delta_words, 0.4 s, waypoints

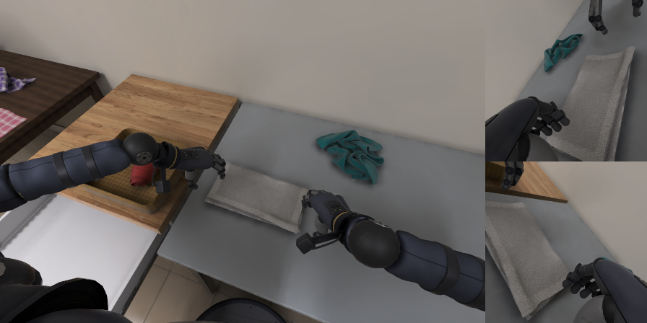R 178 550 240, -1 99 10, -13 -10 99, 65, tips 15 7 124, 21 87 126, 4 87 125, -13 87 122, -27 90 109. L -101 553 362, 11 99 4, -90 12 -41, 67, tips 15 -6 124, 21 -88 126, 4 -88 126, -13 -89 122, -28 -90 109. Base. Head 12 52. Camera 1447, 0 79 61, 100 0 0

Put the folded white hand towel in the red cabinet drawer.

R close 1t500501500i500500500m500499500r500500500l499500500 L right 27 down 18 away 13 tipaway 1 cw 28 tipright 2 open 3t500502500i500498500m500499500r501499500l500498499 B500500500
